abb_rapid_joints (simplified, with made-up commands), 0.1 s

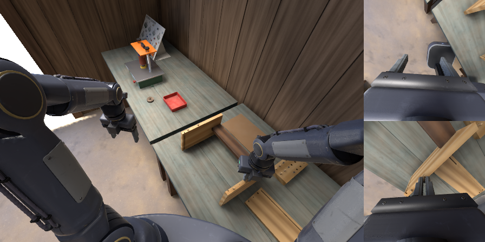R joints -19 29 -15 124 -25 32 27, 365 -179 188, 0 0 -100, 0 -100 0, 6. L joints -20 16 -38 110 -13 52 -8, 392 321 280, -1 1 -100, 0 -100 -1, 86. Torso joints 590. Base. Head 12 49. Camera 49 16 841, 64 13 -76, 21 -98 0
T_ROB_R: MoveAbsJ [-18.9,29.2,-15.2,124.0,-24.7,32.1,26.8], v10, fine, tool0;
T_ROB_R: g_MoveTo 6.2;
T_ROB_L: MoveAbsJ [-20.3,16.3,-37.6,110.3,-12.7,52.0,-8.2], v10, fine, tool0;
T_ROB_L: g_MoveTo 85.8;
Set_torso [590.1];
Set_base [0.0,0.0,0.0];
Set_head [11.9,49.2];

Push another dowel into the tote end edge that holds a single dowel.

T_ROB_R: MoveAbsJ [-18.8,29.6,-15.3,124.1,-24.8,31.6,26.9], v20, fine, tool0;
T_ROB_R: g_MoveTo 0.2;
